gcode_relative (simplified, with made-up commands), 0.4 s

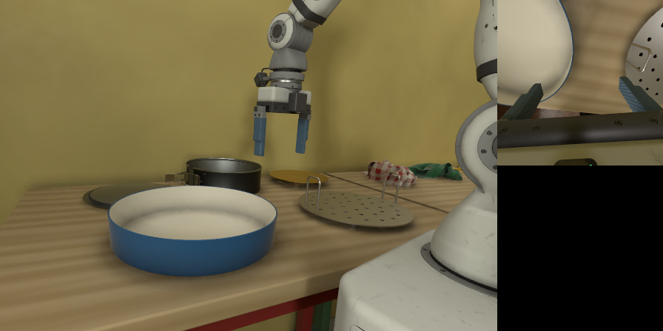R 429 28 175, 0 0 -100, 0 -100 0, 110. Camera -12 479 249, 76 -63 -18, -63 -77 6

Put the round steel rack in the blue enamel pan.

G91 G1 X-1.5 Y-13.8 Z-5.3 A0.0 B0.0 C-1.5 S70.0
